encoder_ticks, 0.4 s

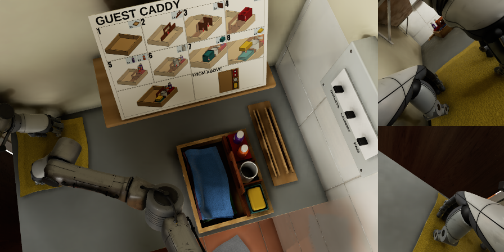R joints 65 -1 -62 62 75 -57 -30, 608 248 868, 0 1 -100, -5 100 1, 31, tips 15 28 134, 25 74 135, 6 76 135, -11 73 131. L joints 69 37 -71 39 125 -64 -86, 775 255 868, 7 -2 -100, -8 100 -3, 32, tips 15 -27 134, 25 -75 135, 7 -76 135, -11 -73 131. Torso joints 775. Base. Camera 302 -181 2083, 33 -6 -94, -14 -99 1
2792,2040,1348,2748,2897,1401,1708,31,15,28,134,25,74,135,6,76,135,-11,73,131,2835,2469,1236,2495,3469,1316,1075,32,15,-27,134,25,-75,135,7,-76,135,-11,-73,131,775,0,0,2048

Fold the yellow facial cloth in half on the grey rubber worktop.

2792,2038,1348,2745,2897,1401,1707,1,16,46,129,24,62,133,6,68,133,-11,67,131,2834,2468,1236,2496,3470,1317,1074,2,17,-46,129,24,-62,132,7,-68,133,-11,-68,131,775,0,0,2048
